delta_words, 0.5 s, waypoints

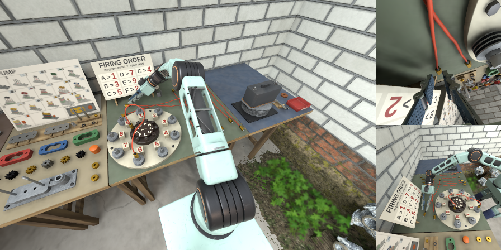R -351 546 670, -78 62 -11, 13 0 -99, 24. Base. Camera 591, 0 76 65, 100 0 0

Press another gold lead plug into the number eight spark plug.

R down 5 near 4 cw 3 B500500500
